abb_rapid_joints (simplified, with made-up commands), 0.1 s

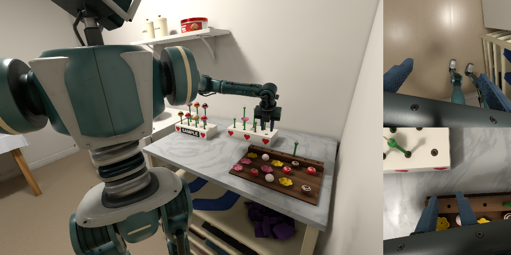R joints 74 33 109 108 -53 -86 -93, 103 -661 143, 22 -28 -94, -80 -60 0, 30. L joints 82 58 -74 97 -93 100 -142, 473 317 269, 0 0 -100, 0 -100 0, 110. Torso joints 489. Base. Camera -513 -33 508, 87 -32 -38, -38 -92 -8
T_ROB_R: MoveAbsJ [73.7,32.7,108.6,108.5,-53.2,-86.3,-92.7], v10, fine, tool0;
T_ROB_R: g_MoveTo 30.4;
T_ROB_L: MoveAbsJ [82.4,58.4,-73.9,97.1,-92.7,100.0,-142.1], v10, fine, tool0;
T_ROB_L: g_MoveTo 110.0;
Set_torso [489.1];
Set_base [0.0,0.0,0.0];

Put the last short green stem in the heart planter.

T_ROB_R: MoveAbsJ [68.0,42.6,106.7,98.0,-64.1,-91.6,-92.3], v500, fine, tool0;
Set_base [0.0,-0.1,0.0];
